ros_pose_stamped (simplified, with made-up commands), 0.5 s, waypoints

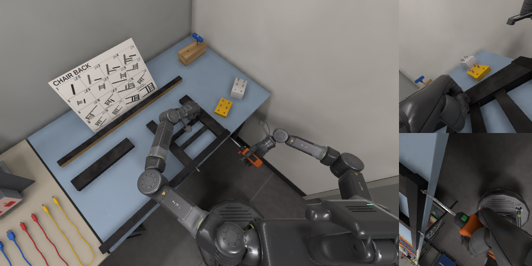R 395 69 7, -60 80 -2, 12 7 -99, 0, tips 15 40 120, 19 56 122, 5 44 119, -13 54 122, -30 61 109. L 638 298 33, 22 -31 -92, -67 64 -37, 0, tips 21 -44 80, 17 -51 125, 6 -43 75, -10 -40 66, -23 -39 60. Base. Camera 106 354 930, 42 -7 -90, -1 -100 7
right_pose: {position: {x: 0.3950, y: 0.0691, z: 0.0074}, orientation: {x: -0.661, y: -0.271, z: 0.173, w: 0.678}}
right_gripper: {position: 0.0000}
right_thumb: {thumb_x: 0.0146, thumb_y: 0.0399, thumb_z: 0.1200}
right_index: {index_x: 0.0186, index_y: 0.0561, index_z: 0.1217}
right_middle: {middle_x: 0.0047, middle_y: 0.0437, middle_z: 0.1187}
right_ring: {ring_x: -0.0126, ring_y: 0.0538, ring_z: 0.1218}
right_little: {little_x: -0.0296, little_y: 0.0612, little_z: 0.1093}
left_pose: {position: {x: 0.6380, y: 0.2981, z: 0.0330}, orientation: {x: -0.380, y: 0.904, z: -0.190, w: 0.040}}
left_gripper: {position: 0.0000}
left_thumb: {thumb_x: 0.0213, thumb_y: -0.0437, thumb_z: 0.0803}
left_index: {index_x: 0.0166, index_y: -0.0512, index_z: 0.1254}
left_middle: {middle_x: 0.0060, middle_y: -0.0432, middle_z: 0.0746}
left_ring: {ring_x: -0.0101, ring_y: -0.0399, ring_z: 0.0661}
left_little: {little_x: -0.0226, little_y: -0.0388, little_z: 0.0602}
base: {forward: 0.0000, left: 0.0000, turn_left: 0.000}

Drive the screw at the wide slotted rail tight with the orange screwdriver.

right_pose: {position: {x: 0.4010, y: 0.0729, z: 0.0095}, orientation: {x: -0.652, y: -0.268, z: 0.180, w: 0.685}}
right_thumb: {thumb_x: 0.0207, thumb_y: 0.0718, thumb_z: 0.1020}
right_index: {index_x: 0.0203, index_y: 0.0389, index_z: 0.1161}
right_middle: {middle_x: 0.0047, middle_y: 0.0436, middle_z: 0.1196}
right_ring: {ring_x: -0.0126, ring_y: 0.0536, ring_z: 0.1218}
right_little: {little_x: -0.0277, little_y: 0.0578, little_z: 0.1085}
left_pose: {position: {x: 0.6311, y: 0.2934, z: 0.0031}, orientation: {x: -0.375, y: 0.911, z: -0.171, w: 0.024}}
left_thumb: {thumb_x: 0.0217, thumb_y: -0.0445, thumb_z: 0.0807}
left_index: {index_x: 0.0176, index_y: -0.0495, index_z: 0.1245}
left_middle: {middle_x: 0.0060, middle_y: -0.0432, middle_z: 0.0745}
left_ring: {ring_x: -0.0103, ring_y: -0.0400, ring_z: 0.0662}
left_little: {little_x: -0.0226, little_y: -0.0388, little_z: 0.0601}
